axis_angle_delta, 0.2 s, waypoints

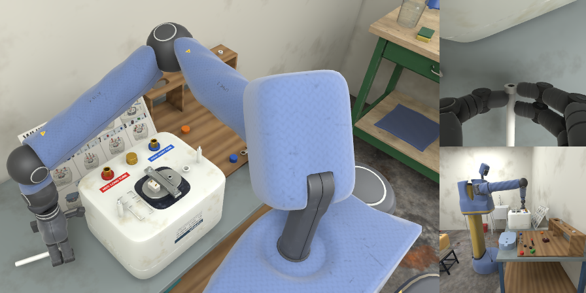R 650 106 52, -2 -2 -100, -92 39 1, 7, tips 0 -17 158, 15 14 159, -15 12 159. Base. Camera -63 298 1113, 47 -54 -70, -71 -70 7

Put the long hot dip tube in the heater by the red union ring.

position: 0.1 0.0 1.7; rotation: 0.08 -0.20 -0.98 5.4; gripper: 0.0; thumb: 0.0 0.9 -0.5; index: 0.0 -0.9 -0.4; middle: 0.0 -0.7 -0.4
base: 0.0 0.0 0.0
